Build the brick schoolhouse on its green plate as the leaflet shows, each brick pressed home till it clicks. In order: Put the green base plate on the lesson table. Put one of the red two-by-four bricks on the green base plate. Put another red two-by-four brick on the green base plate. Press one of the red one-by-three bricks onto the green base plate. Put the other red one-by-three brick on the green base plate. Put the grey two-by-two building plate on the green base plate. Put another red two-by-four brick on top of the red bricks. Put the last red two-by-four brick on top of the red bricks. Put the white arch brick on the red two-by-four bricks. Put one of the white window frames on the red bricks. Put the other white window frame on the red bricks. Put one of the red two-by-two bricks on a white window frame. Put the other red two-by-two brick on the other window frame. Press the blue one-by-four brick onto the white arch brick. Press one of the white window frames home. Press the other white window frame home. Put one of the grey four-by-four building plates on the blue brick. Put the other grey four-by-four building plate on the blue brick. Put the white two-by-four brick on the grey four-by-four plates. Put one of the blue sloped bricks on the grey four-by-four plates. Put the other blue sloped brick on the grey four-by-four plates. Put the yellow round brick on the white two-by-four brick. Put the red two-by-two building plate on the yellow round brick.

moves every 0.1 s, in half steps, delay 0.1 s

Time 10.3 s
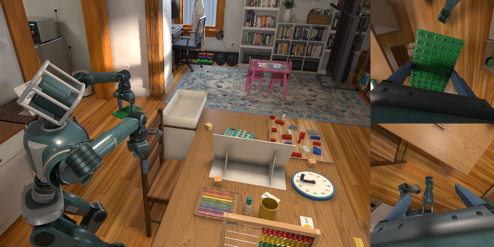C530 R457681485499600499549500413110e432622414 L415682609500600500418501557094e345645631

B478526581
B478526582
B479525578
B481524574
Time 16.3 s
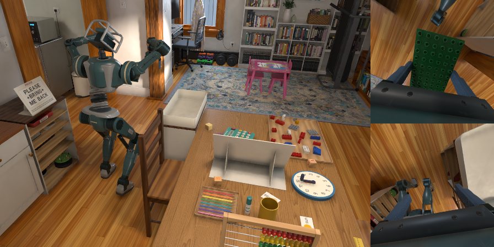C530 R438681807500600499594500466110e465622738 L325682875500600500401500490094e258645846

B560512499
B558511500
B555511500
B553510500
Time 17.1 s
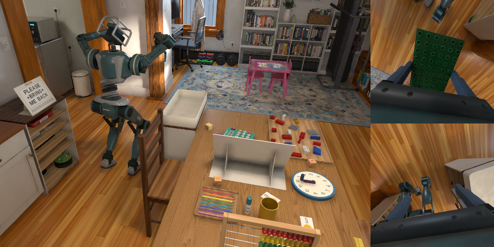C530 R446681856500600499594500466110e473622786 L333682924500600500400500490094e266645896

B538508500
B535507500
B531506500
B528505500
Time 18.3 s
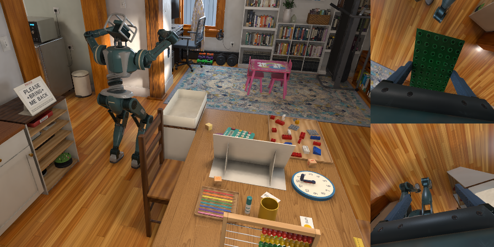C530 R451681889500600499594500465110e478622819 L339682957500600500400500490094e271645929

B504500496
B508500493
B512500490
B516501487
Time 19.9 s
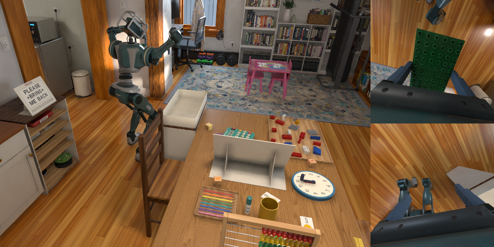C530 R478681902500600499582500442110e487622828 L388682997500600500401500516094e315645987

B554500452
B556500450
B559501448
B562501446
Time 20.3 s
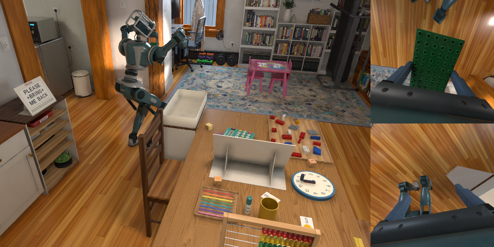C530 R495681907499600499573500431110e493622832 L419682999500600500405500530094e346645999

B563500444
B566500442
B567500441
B569500439
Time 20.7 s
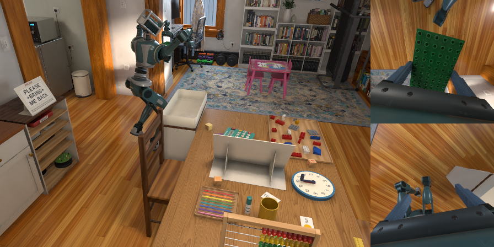C530 R515681909499600500560500420110e500622835 L458682999500600500411500546094e386645999

B571500438
B571500437
B572500436
B574500434
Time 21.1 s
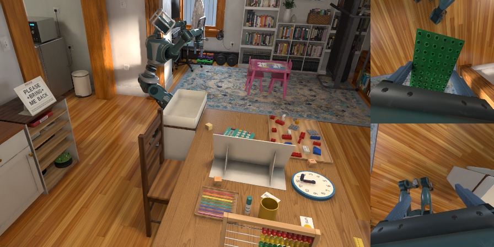C530 R538681907499600500544500410110e509622838 L504682999500600500421500562094e435645999

B575500435
B575500434
B577499433
B575499434
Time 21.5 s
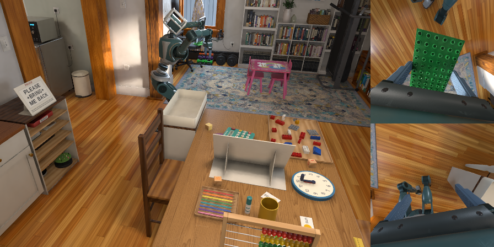C530 R560681900499600500525500403110e519622838 L553682999500600500435500576094e491645999

B575500434
B575500433
B577500432
B576500434
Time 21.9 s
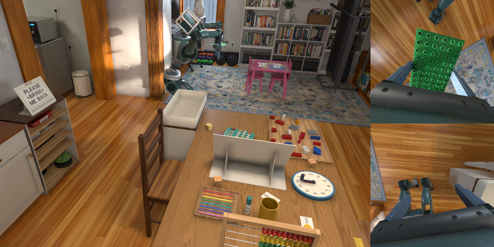C530 R582681889499600500505500400110e529622837 L601682999500600500452500588094e549645999

B576500433
B575499434
B575499434
B573500436
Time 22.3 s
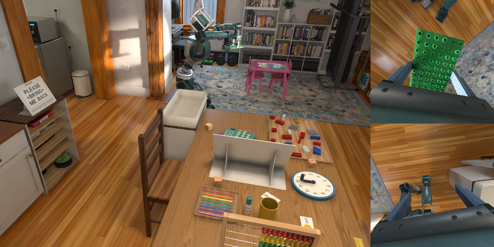C530 R601681874499600500485500401110e538622834 L646682997500600500471500596094e605645999

B571500437
B571500437
B570500438
B569500440
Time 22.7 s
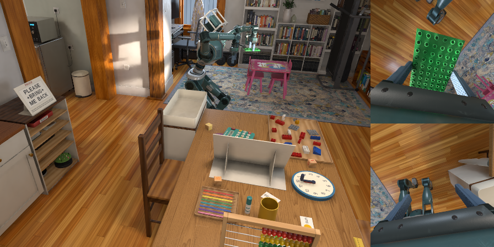C530 R616681856499600500466500406110e546622829 L683682969500600500490500599094e655645999

B567500441
B564501443
B562501445
B561501446
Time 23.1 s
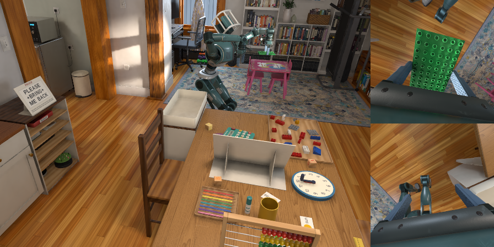C530 R626681837499600500450500414110e553622823 L713682936500600500508500600094e697645999

B559500448
B556500451
B554501453
B551501455
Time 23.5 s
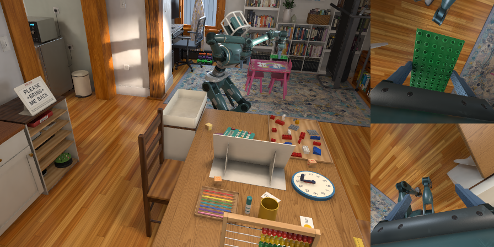C530 R632681819499600501437500423110e557622817 L734682903500600500523500597094e729645976

B549501457
B545501460
B543501462
B540501465
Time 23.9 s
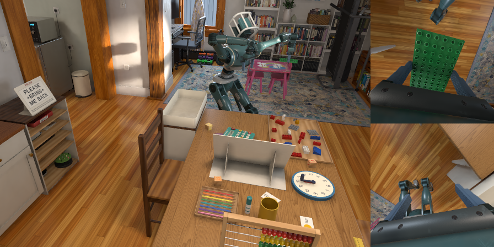C530 R635681804499600501427500432110e561622811 L747682874500600500536500593094e752645947

B537501468
B533501471
B530501473
B527501476
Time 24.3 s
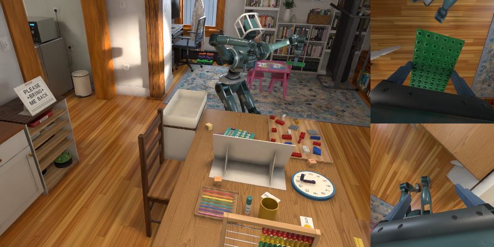C530 R636681792499600501421500439110e563622807 L754682850500600500545500589094e766645922

B524501479
B521501482
B517501485
B513501488
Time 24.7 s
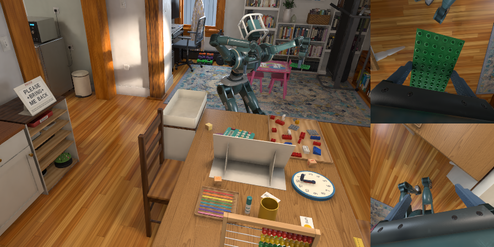C530 R636681784500600501417500445110e564622804 L757682834500600500551500586094e774645905

B510500491
B507500494
hold
B502501497
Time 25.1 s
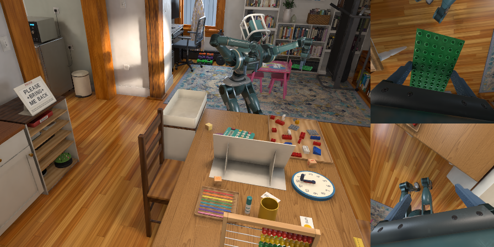C530 R636681781500600501415500447110e564622802 L758682827500600500553500585094e778645898

B504502491
B509503481
B514504472
B518505463
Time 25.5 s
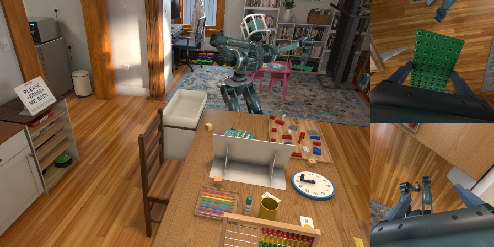C530 R634681780500600501414500450110e563622803 L758682823500600500556500583094e780645893

B521506455
B525507448
B529507441
B531508436
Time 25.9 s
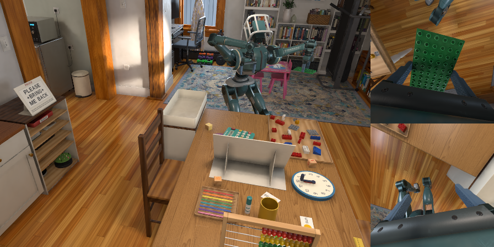C530 R628681776500600501408500461110e560622809 L756682803500600500566500575094e787645869

B534509430
B535509426
B537509423
B538509421
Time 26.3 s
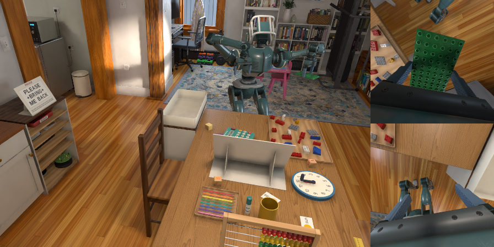C530 R616681773500600501402500481110e557622819 L748682772500600500580500560094e791645831

B539509420
B540510417
B539510419
B538509420
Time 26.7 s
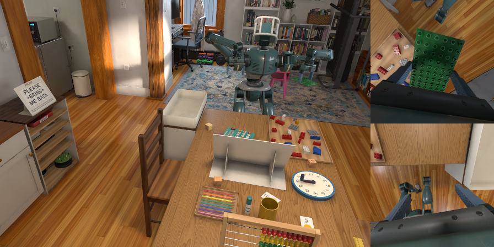C530 R602681771500600501400500506110e556622830 L730682739500600501592500538094e786645785

B536509425
B535509428
B533509431
B531508436
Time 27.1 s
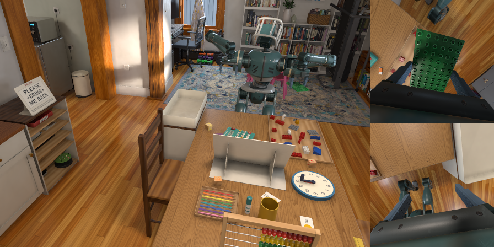C530 R589681773500600501404500529110e558622841 L705682712500600500599500516094e771645744

B527507443
B524506449
B520506457
B516505466
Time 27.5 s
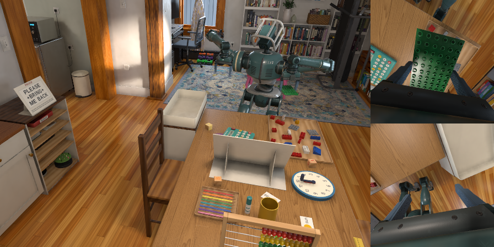C530 R579681777500600501411500545110e561622849 L683682696500600500600500498094e753645716

B513504474
B508502483
B504501492
hold
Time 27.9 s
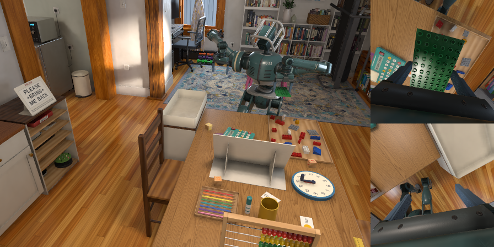C530 R575681779501600501415500553110e563622853 L671682690500600500599500490094e743645704

hold
hold
hold
L483506506500502500500
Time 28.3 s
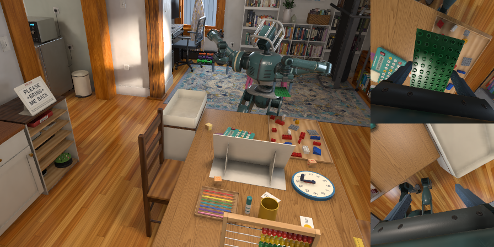C530 R575681779500600501415500553110e563622853 L671682690500600500599500489094e743645704

L466516510500504500500
L454534512500504500500
L452554514500504500500
L454572514500506500500
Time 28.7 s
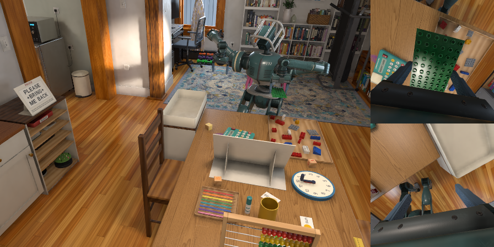C530 R575681779500600501415500553110e563622853 L665686691500600500599500487094e738645702

L458584515
L462588511500504502500e470522486
L466592512500504502500e472526486
L470590510500504502500e472532486
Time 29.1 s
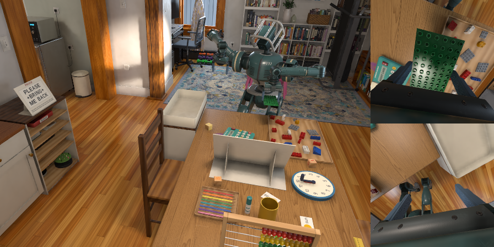C530 R575681779500600501415500553110e563622853 L655703694500600500599500484094e730649698

L473592508500504500500e465532487
L475590509
L475594509500502500500
L477596507
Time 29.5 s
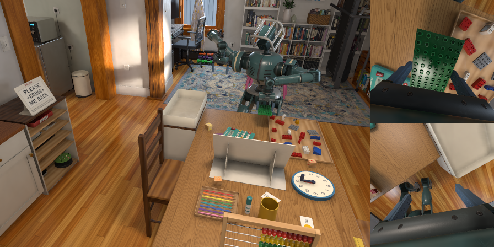C530 R575681779500600501415500553110e563622853 L649723696501600500598500481094e723656695

L479592505500502502500
L481580506
L485570506498502500500
L490550503498502500500
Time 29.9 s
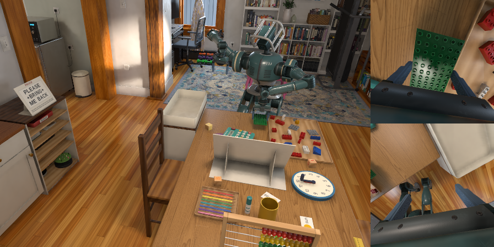C530 R575681779500600501415500553110e563622853 L644744697500600501598500480094e716666693

L494538503e484514500
L496526501e488504500
L498520500e498506500
L500516500
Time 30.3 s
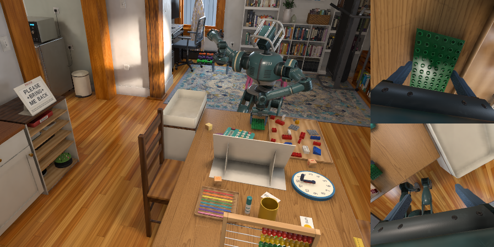C530 R575681779500600501415500553110e563622853 L642753698500600500598500479094e712670693

L500512500
L500508500
L500506500
L500504500500500500500
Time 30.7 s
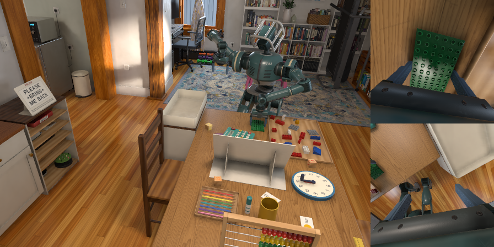C530 R575681779500600501415500553110e563622853 L642755698500600500598500479094e712671693

hold
hold
L502502500
L502500500500500500515
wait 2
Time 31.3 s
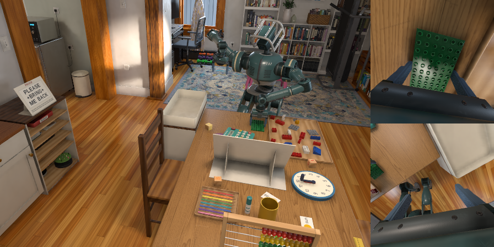C530 R575681779500600501415500553110e563622853 L642755698500600500598500479097e712672693

hold
L500496500
L500480500
L500460498
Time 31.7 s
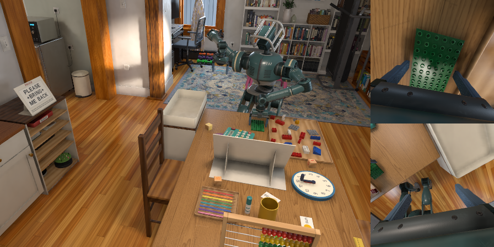C530 R575681779500600501415500553110e563622853 L643755698500600500598500479109e712671693

L512444487
L526438471500498500468
L543446451
L559462435500496498500
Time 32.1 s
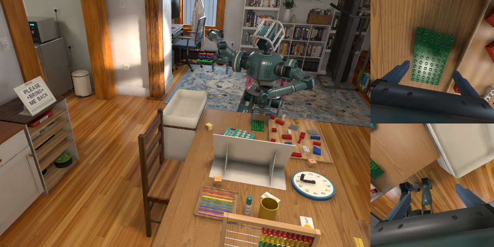C530 R575681779500600501415500553110e563622853 L645744695499600500598500480103e717666693

L566480428500496498500
L569492424500496500500e557492510
L569498424500496500500e553496511
L569500424500496500500
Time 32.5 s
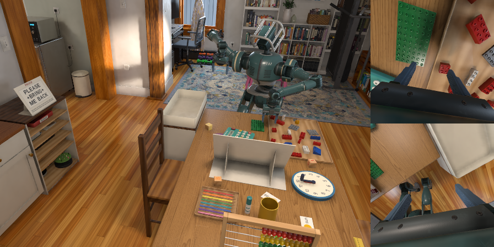C530 R575681779500600501415500553110e563622853 L659739680500600500598500482077e730664695

L571500425500494498500
L568500426
L559500435498496500500
L550502444
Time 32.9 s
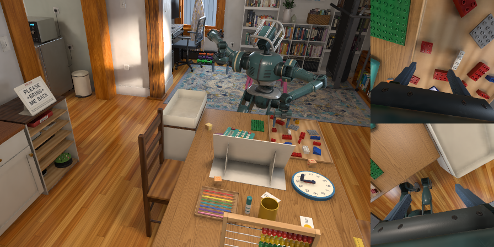C530 R575681779500600501415500553110e563622853 L674738664500600501599500486077e739666697

L538502459500498500500
L526500471
L514502484
L505506495
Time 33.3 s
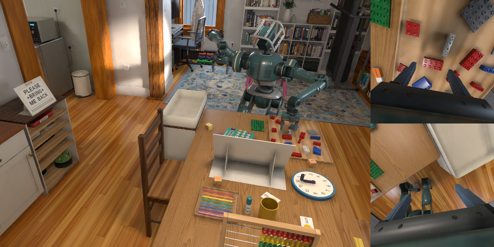C530 R575681779500600501415500553110e563622853 L683739654500600501599500487077e742667698

hold
hold
hold
L498512498500498500500
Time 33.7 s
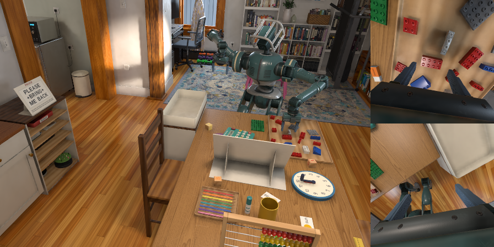C530 R575681779500600501415500553110e563622853 L683739653500600500599500487077e742667698

L497526496500496500500
L499538496
L498544498e490512497
L500542500e490510497
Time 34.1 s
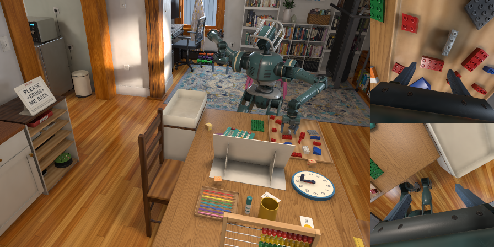C530 R575681779500600501415500553110e563622853 L683744653500600500599500489077e740669697

L500534500
L500524500
L500512500500500500474
hold
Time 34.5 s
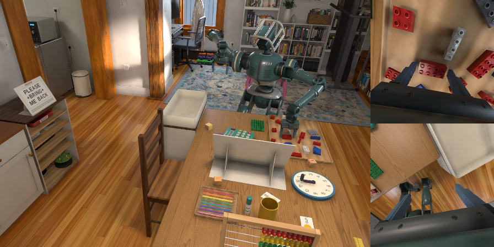C530 R575681779500600501415500553110e563622853 L683752653500600500599500489077e739672697

hold
hold
hold
L500478500500500500490
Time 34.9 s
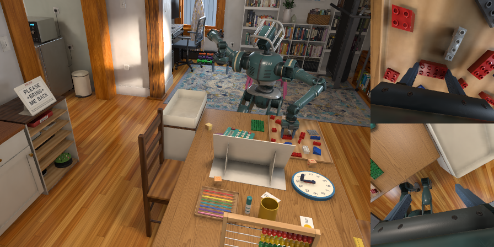C530 R575681779500600501415500553110e563622853 L683752653500600500599500489062e738672697

L498458502500498500490
L490448513498490500500
L480450526500480500500
L471460536500472500500
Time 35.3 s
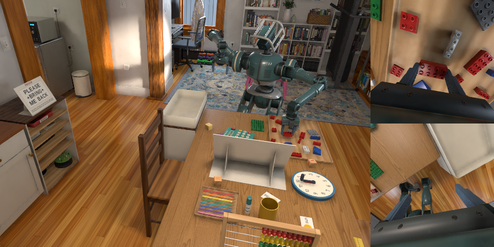C530 R575681779500600501415500553110e563622853 L682745654500600500600500492062e740669697

L466474542500466498500
L464484546500464500500
L461490547500464500500e486488496
L463494548500464500500e482486496
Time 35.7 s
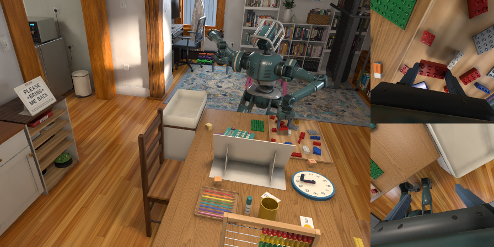C530 R575681779500600501415500553110e563622853 L675738663500600500599500516062e740666697

L464498546502464500500
L464500546502464500500
L464500546500464500500
L463500548500464500500
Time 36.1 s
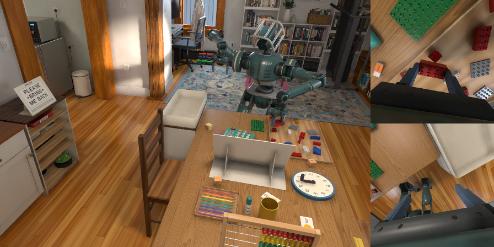C530 R575681779500600501415500553110e563622853 L667738673500600500591500542062e736664696

L464500546500464502500
L464502546500464502500
L464504546500464500500
L464506546500464500500
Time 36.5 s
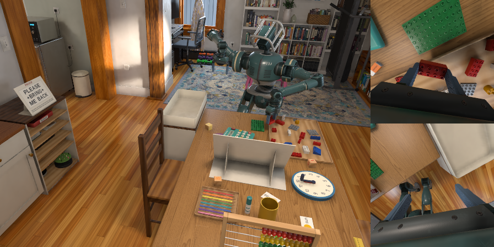C530 R575681779500600501415500553110e563622853 L659738683500600500576500565062e731663695

L464508546500464500500e464494495
L464512546500462500500e458492496
L463516548500462500500e458500496
L463522548500462500500
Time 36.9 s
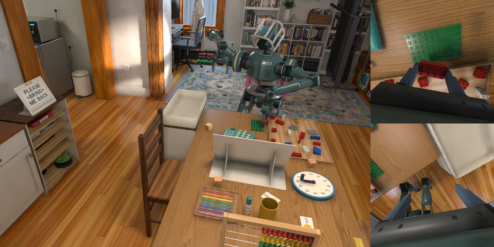C530 R575681779500600501415500553110e563622853 L651740693500600500556500583062e723662694

L464522544500466502500
L468524540500468502500
L473522535500472500500
L480516526500480500500
